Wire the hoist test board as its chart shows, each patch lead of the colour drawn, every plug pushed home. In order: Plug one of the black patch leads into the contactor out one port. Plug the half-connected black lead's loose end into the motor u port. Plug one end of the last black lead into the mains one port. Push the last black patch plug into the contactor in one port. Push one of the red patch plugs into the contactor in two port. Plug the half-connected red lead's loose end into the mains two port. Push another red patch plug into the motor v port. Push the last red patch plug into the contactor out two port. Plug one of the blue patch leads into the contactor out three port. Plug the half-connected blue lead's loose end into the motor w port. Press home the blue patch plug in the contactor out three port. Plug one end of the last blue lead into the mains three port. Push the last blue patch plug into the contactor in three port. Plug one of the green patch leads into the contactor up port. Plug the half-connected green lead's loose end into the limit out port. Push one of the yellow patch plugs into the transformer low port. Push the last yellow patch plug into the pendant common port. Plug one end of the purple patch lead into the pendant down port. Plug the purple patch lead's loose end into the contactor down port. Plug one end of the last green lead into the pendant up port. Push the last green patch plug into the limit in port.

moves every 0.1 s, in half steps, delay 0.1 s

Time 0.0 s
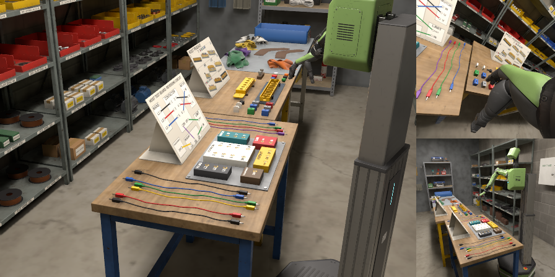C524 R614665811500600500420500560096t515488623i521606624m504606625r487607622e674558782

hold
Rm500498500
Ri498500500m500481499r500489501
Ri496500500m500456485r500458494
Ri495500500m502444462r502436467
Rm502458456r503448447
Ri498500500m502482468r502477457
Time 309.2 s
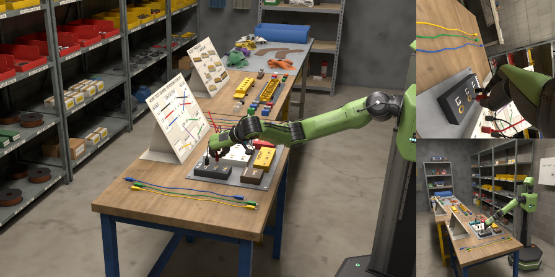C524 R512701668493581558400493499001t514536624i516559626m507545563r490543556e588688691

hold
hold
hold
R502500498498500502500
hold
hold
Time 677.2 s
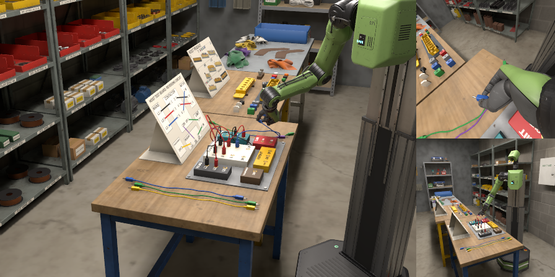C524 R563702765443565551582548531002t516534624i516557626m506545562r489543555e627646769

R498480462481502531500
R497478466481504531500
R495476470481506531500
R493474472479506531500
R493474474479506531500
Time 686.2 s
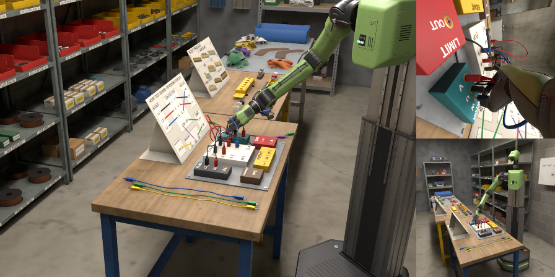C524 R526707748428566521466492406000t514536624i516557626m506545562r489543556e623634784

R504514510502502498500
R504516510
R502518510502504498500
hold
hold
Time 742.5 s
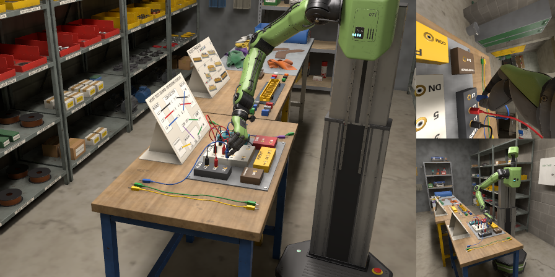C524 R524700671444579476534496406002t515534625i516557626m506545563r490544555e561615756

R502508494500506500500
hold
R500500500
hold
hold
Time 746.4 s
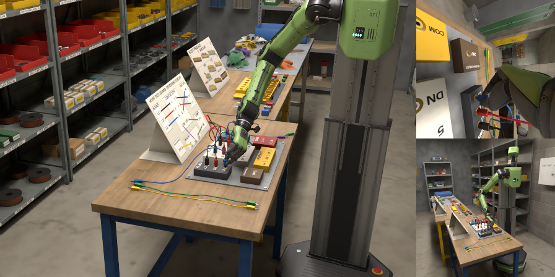C524 R522707668437576484524500403000t514536624i516557626m506545563r490543556e568624751

R498508506
hold
hold
hold
R497504508
R496502509500500500500
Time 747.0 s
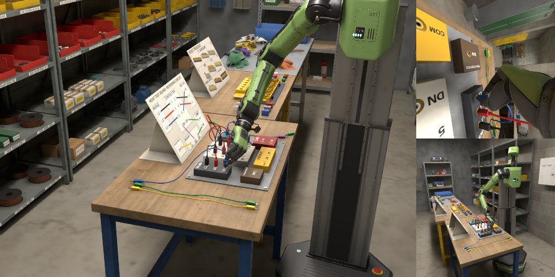C524 R522707668438576484524500403000t514536624i516557626m506545563r490543556e568624751

R495506511
R497510512503502499500
R499512512
R498514513
R497516512
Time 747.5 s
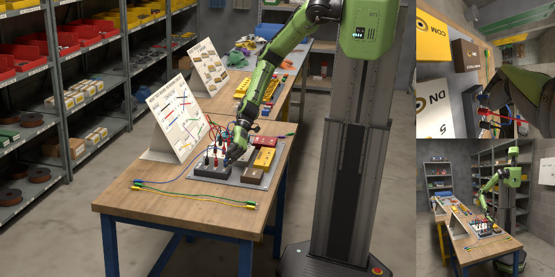C524 R522707669438577484524499403000t514537624i516558626m506545563r490543556e568624751

R495516511503504499500
hold
hold
hold
R498508513
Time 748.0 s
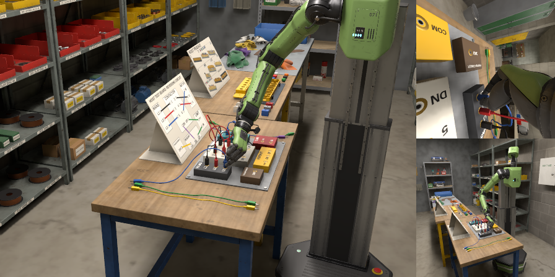C524 R522708669438577484523499403000t515537624i516558626m506545563r490543556e569625751

hold
hold
R498512511
R498514511503504499500
R498514511
R496512509
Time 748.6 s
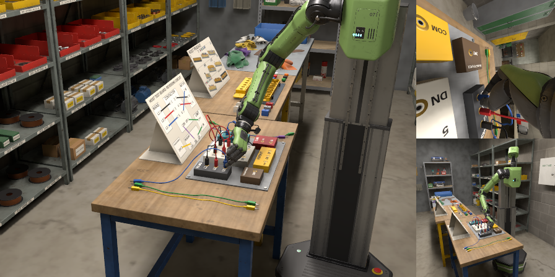C524 R522709669438577485523499403000t514537624i516558626m506545563r490543556e569625750

R494506508503500499500
R496498507500498500500t505523491i505473488
R497498505t501508498i501490497
Rt499499500i500501500
Rt498498500i499502500
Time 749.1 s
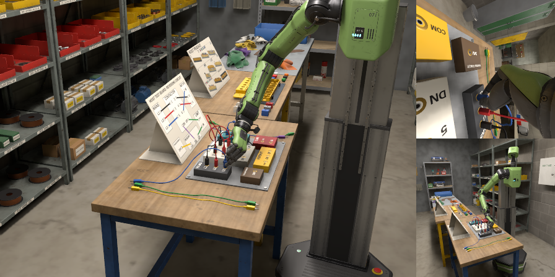C524 R522708669438577484524499403002t515536624i515559627m506545563r490543556e568625751

Rt499497499i500503499
Rt499496499i500503499
Rt500493500i499506499m500499505r500498504
Rt501494501i500506499m500499504r500498506
Ri500503500m500499508r501498507
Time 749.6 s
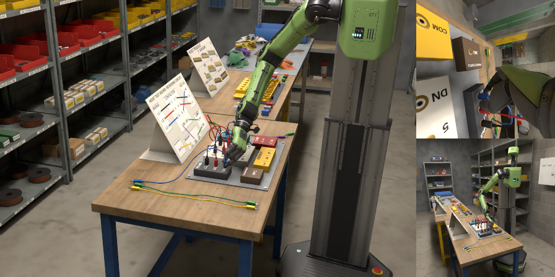C524 R521708669438577484523499403011t514529624i515567626m506544566r490541559e568624751

Ri500499500m500500504r500499506
Ri500498500m500501504r500500504
R504494501501500498500m500500502
R508488503m500500502
R509482504501500496500m500500502
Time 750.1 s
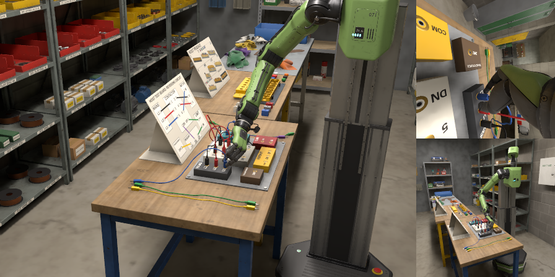C524 R522707669439577485524500403013t515527625i515567625m507544571r490540566e568623752

R514478504502500494500m500500502
R517474507503500492500
R520468506503498492500m500500502
R522466507504498491500
R524466507506498492500
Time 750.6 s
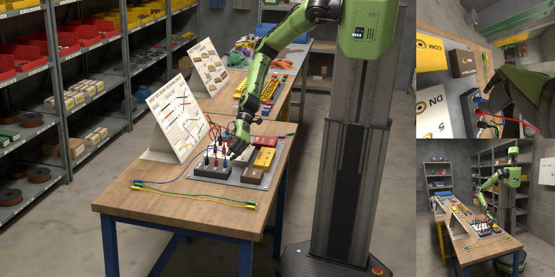C524 R527700671444582486525500403013t515527625i515567625m507544574r490540566e562615756

R527466506507498490500
R528466505507498490500
R528466505508500491500
R529468503508500491500
R531468504509500494500
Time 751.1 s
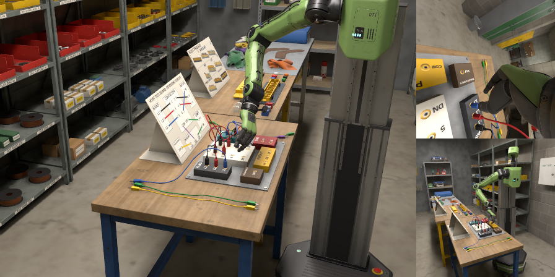C524 R534692672451587492526505403013t515527625i515567625m507544574r490540566e554604758

R531466504511500495500
R532468507513500499500
R535470512514500500500
R540478522515498503500
R546484531517492507500
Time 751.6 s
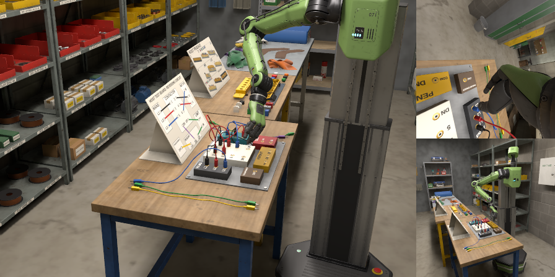C524 R543684675452588502526516405013t515527625i515567625m507544574r490540566e548596757

R548488540519488508500
R552492545520486509500
R553494547520482509500
R551494546520482509500
R544494542519482508500
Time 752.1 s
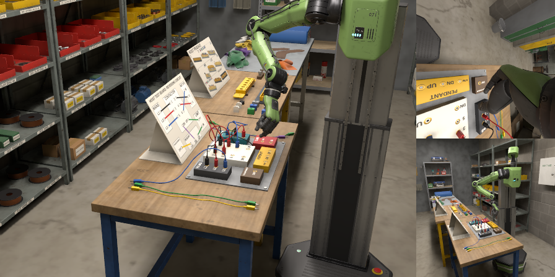C524 R556682687444583510537535414013t515527625i515567625m507544574r490541566e558598765

R536496536516484506500
R527496528512488503500
R518498519508492503500
R511498509504496501500
hold
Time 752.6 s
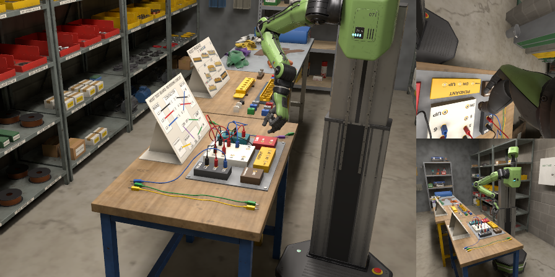C524 R562681693441580512543544421013t515527625i515567625m507544574r490541566e566599769

hold
hold
B503500502
B511500506
B523500513
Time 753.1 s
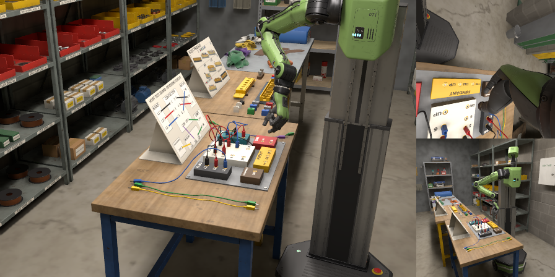C524 R562681692440580511544544421013t515527625i515567625m507544574r490541566e565599767

B535501520
B546501526
B554502530
B561502533
B565502535
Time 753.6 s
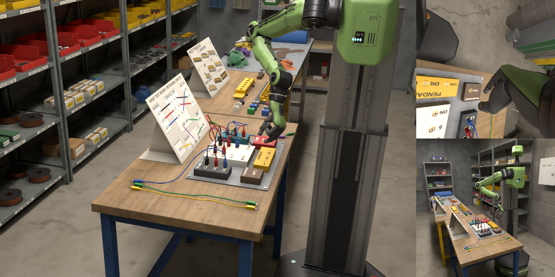C524 R554681660440580505551544426013t515527625i515567625m507544574r490541566e550599736

B568502535
B567502536
B564502535
B559502532
B551502527
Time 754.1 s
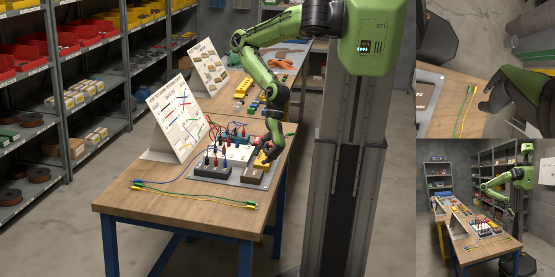C524 R548681616440580498560544433013t515527625i515567625m507544574r490541566e535599691

B541501521
B531501515
B519500509
hold
hold
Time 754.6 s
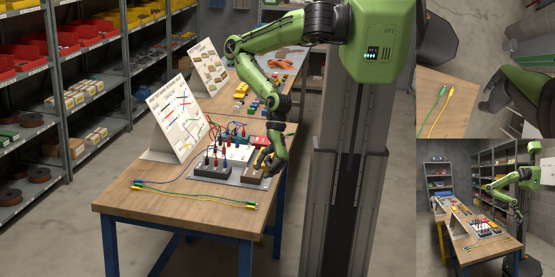C524 R548681597440580495563544437013t515527625i515567625m507544574r490541566e530599672

hold
hold
hold
hold
R500506500e500506500
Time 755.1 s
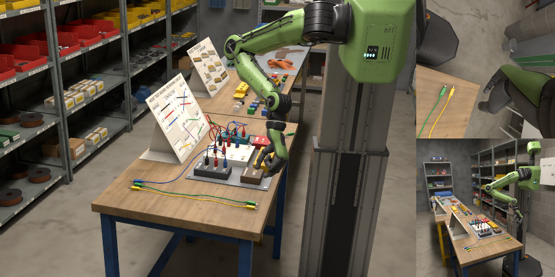C524 R548681598440580495563544436013t515527625i515567625m507544574r490541566e530599672

R500518503e500518500
R501534502e501534502
R502546499e507548505
R500556497e516558510
R500554497e514554507
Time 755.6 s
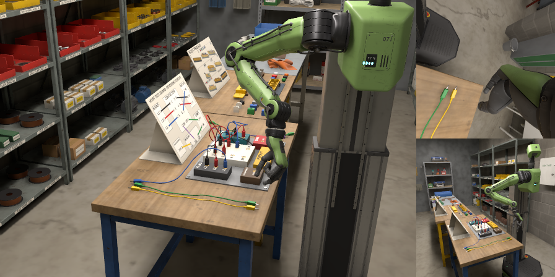C524 R548691598440579495563544436013t515527625i515567625m507544574r490541566e532609673

R502548499e503546500
R501544502e499544498
R500546500e500544500
R500544500e497542500
R502534499e485534492
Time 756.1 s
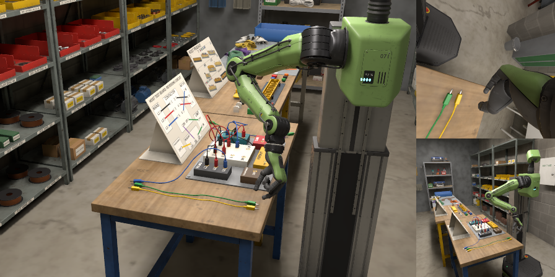C524 R548703598440579495563544436013t515527625i515567625m507544574r490541566e532621673

R502518499e484520490
hold
hold
hold
hold
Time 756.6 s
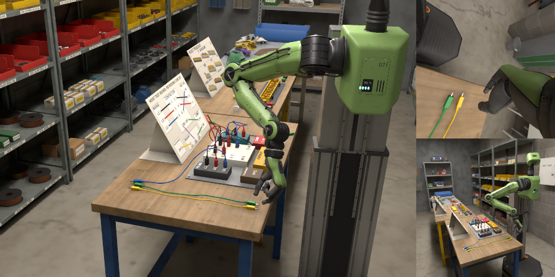C524 R548705598440580495563544436013t515527625i515567625m507544574r490541566e530624672

R498502501
R492502506504498505500
R488502513508494509500
R483502520513490512500
R477502525516486516500
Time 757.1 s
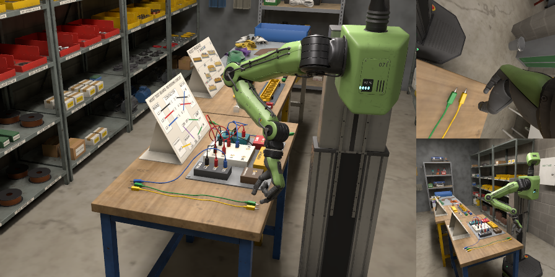C524 R546706601436576497563551441013t515527625i515567625m507544574r490540566e530623672

R472504526517484517500
R469504526518484519500
R469502526520482520500
R471500525521482519500
R470498523521482519500
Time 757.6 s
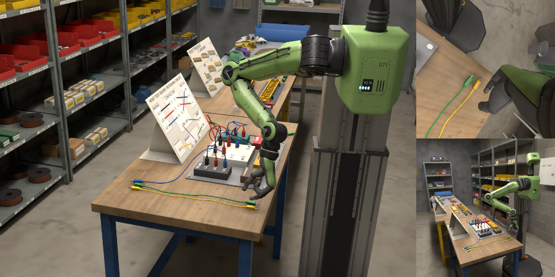C524 R537706607424565498561569461013t515527625i515567625m507544574r490540566e528622671

R470498520521482519500i500499500
R471498519521480516500
R473498518521480516500t500502500
R473498515521480516500t500501500
R472498513523480515500t500502500i500499500
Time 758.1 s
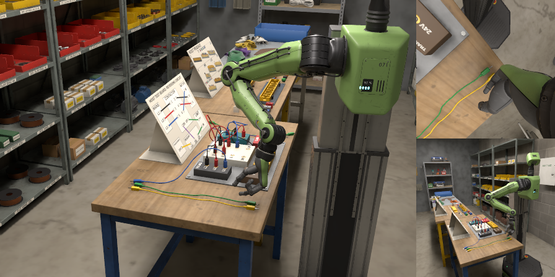C524 R529705612416554495554583487011t515528625i515566625m507544574r490540566e529623671

R472498513523480515500t500500499
R470500515524480513500t500500499
R469502516524480513500t500499500
R467502517526482512500
R465502517526482512500
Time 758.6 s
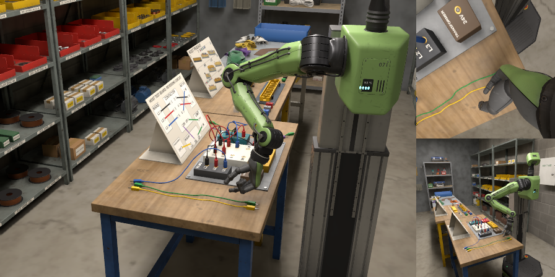C524 R521705616411545490543589515011t515528624i515565625m507544574r490540566e529625670

R463504518527480511500i500499500
R459504519527480511500t500501500
R458506522529482510500
R458506522529482510500
R457504523529482510500i500499500
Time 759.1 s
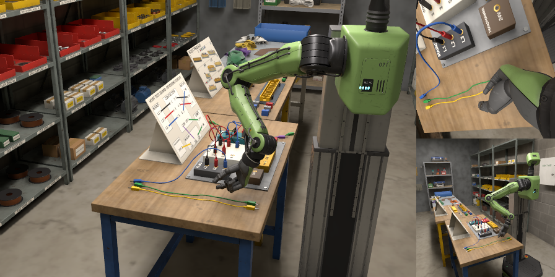C524 R511706621410540484530585544010t515529624i515564625m507544574r490541566e528625669

R454504523531482508500t500501500
R453504524532484510500
R451502526532484507500
R449500527532484507500i500499500
R449500527532484507500i499500500
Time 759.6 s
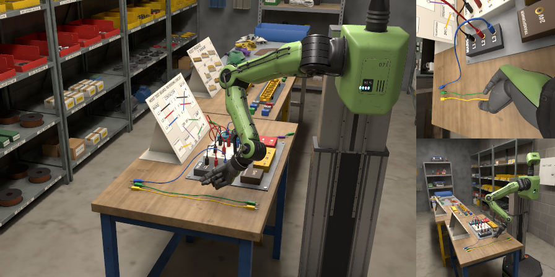C524 R498707628409538481515570570009t515530624i516563625m507544574r490541566e526624667

R448500528534486506500
R448498528534486506500
R446494530534488506500t500501500i500499500
R445492531534488506500
R444492529535488504500
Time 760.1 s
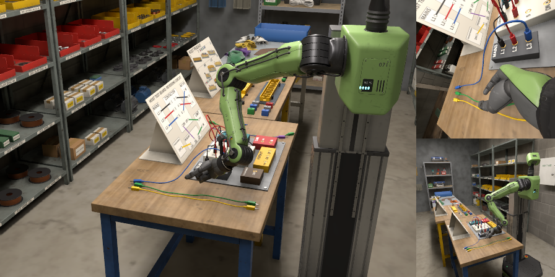C524 R484706635410539482502546589008t515530624i515563626m507544575r490541566e523623665

R444492529534490503500
R442492531534490503500
R442490531535492502500
R442490531534492500500
R441492532533494499500
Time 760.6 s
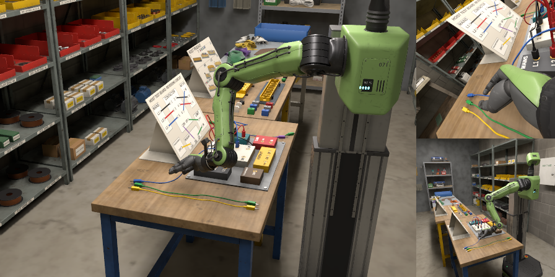C524 R468704644411543487493516598008t515531624i515562626m507544575r490541566e521623662

R441494532531494497500
R441498529530496495500
R444504526525496492500
R454514523516498491500
R467522517508498491500
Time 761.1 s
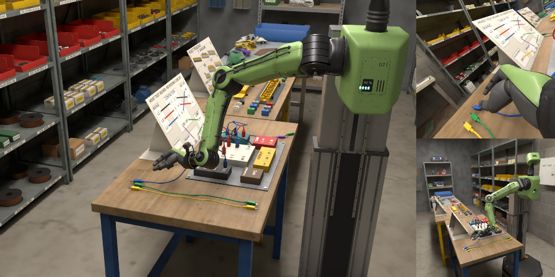C524 R453705651413549494489493599008t515531624i515562626m507544575r490541566e521625659

R481524508501500492500
R490520503499500493500
R496512498
hold
hold
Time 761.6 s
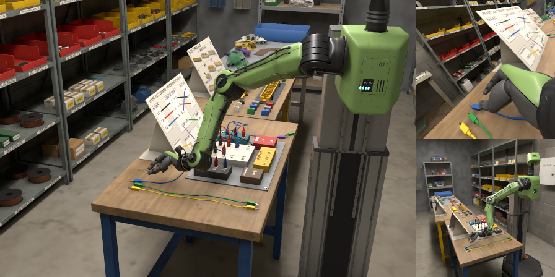C524 R450710652416554494488492599008t515531624i515562626m507544575r490541566e522628659

hold
hold
hold
R501498502
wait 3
R496500498498500501500
R492500496
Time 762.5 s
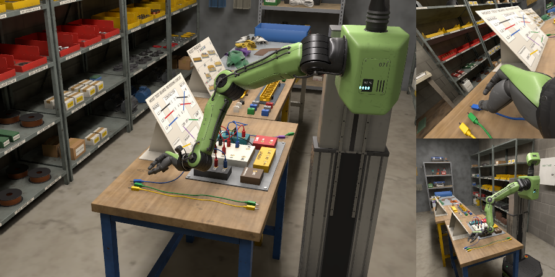C524 R450709653416553494488493599008t515531624i515562626m507544575r490541566e522628659

R492502496498502501500
R490504498498502501500
R492506499498504501500
R490506498496504501500
R489506499
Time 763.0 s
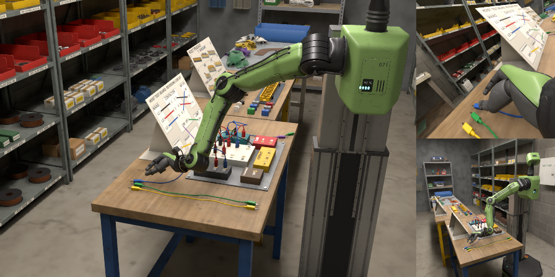C524 R448711652415552495491495599008t515531624i515562626m507544575r490541566e522631657

R487506498497502500500
R487506498498504501500
R487506498497504500500
R489508499497504500500
R489510499497504500500
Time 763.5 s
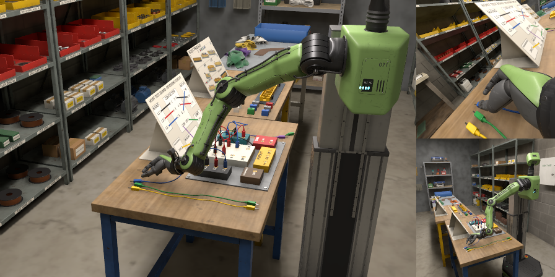C524 R444713651415552496493497600008t515531624i515562626m507544575r490541566e523634654

R490510498497504500500
R492510499
R493510501499502498500
R492510499499502498500
R493510498499502498500
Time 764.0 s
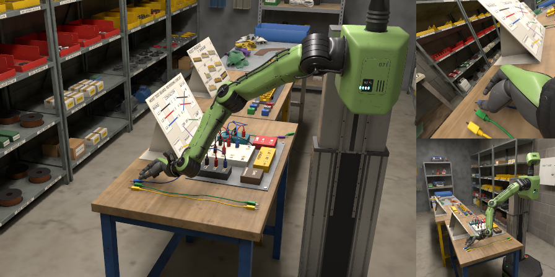C524 R442715651415553497496499600008t515531624i515562626m507544575r490540566e524637651

R494508500499502498500
R496508501500500497500
R497510500500500497500
R497510500500500497500
R499508498
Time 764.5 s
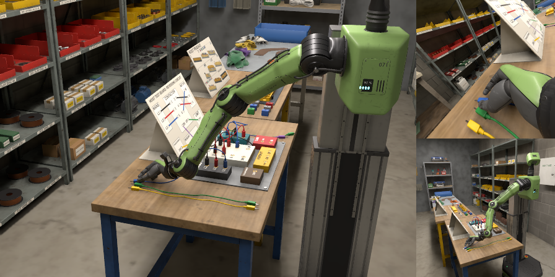C524 R440718651416555498497500600008t515531624i515562626m507544575r490540566e524640649

R499506498499500498500
R500506500500500497500
R498506501
hold
R499502498
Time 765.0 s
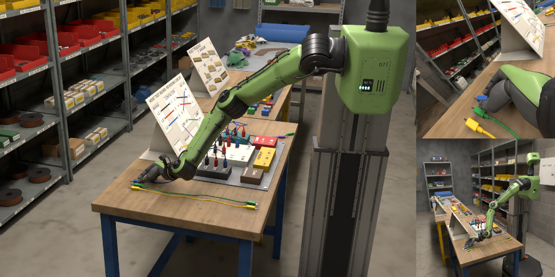C524 R440719651417556498497500600007t515531624i515562626m507544575r490541566e525641648

R499504498500500497500
hold
hold
hold
Rr501500501
Rt500505500i501495500
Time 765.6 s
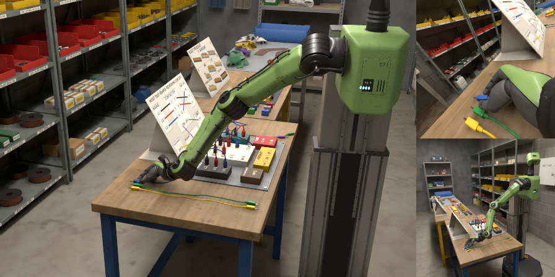C524 R440720651418557498497499600007t515531624i515562626m507544575r490540566e525642647

hold
Rt500505500i501494500
Rt500501499i500498499
Rt500510497i501489496m500500498r500500498
Rt501519493i503481492m500500497r500500497
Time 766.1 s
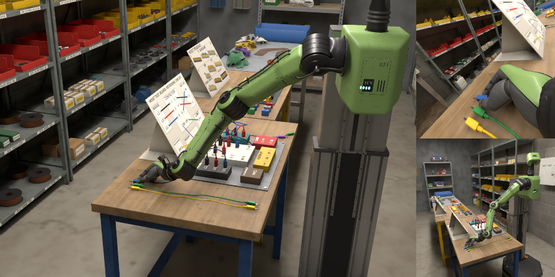C524 R440720651418558498497499600002t515534624i516558625m507544574r490540566e525642646

Rt502524491i504476490
Rt502524491m500500497r500500497
Rm500500497r500500497
R502498499m500500497
R500496500497500503500m500500497r500500497
